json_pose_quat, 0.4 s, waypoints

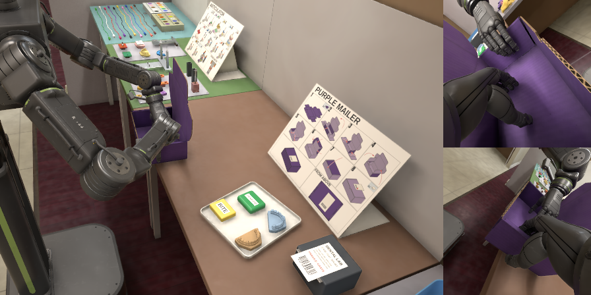R 391 -113 36, -2 3 -100, 12 99 3, 41, tips 13 18 105, 18 72 105, 3 70 105, -10 70 102, -23 65 91. L 434 39 15, 0 -1 -100, -12 99 -1, 63, tips 12 -5 105, 18 -81 106, 3 -80 105, -11 -81 102, -23 -82 89. Base. Camera 164 -1087 807, 35 73 -59, 92 -39 6
{"right": {"position": [0.391, -0.113, 0.036], "rotation": [0.010, -0.058, -0.998, -0.017], "gripper": 0.041, "thumb": [0.013, 0.018, 0.105], "index": [0.018, 0.072, 0.105], "middle": [0.003, 0.070, 0.105], "ring": [-0.010, 0.070, 0.102], "little": [-0.023, 0.065, 0.091]}, "left": {"position": [0.434, 0.039, 0.015], "rotation": [0.001, -0.060, 0.998, -0.003], "gripper": 0.063, "thumb": [0.012, -0.005, 0.105], "index": [0.018, -0.081, 0.106], "middle": [0.003, -0.080, 0.105], "ring": [-0.011, -0.081, 0.102], "little": [-0.023, -0.082, 0.089]}, "base": [0.000, 0.000, 0.000]}

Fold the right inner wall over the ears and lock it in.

{"right": {"position": [0.392, -0.113, 0.035], "rotation": [0.012, -0.058, -0.998, -0.014], "gripper": 0.035, "thumb": [0.013, 0.024, 0.105], "middle": [0.002, 0.069, 0.105], "ring": [-0.011, 0.069, 0.102], "little": [-0.024, 0.064, 0.091]}, "left": {"position": [0.434, 0.041, 0.008], "rotation": [-0.002, -0.055, 0.998, -0.008], "gripper": 0.068, "thumb": [0.013, 0.001, 0.104], "ring": [-0.011, -0.082, 0.102]}}
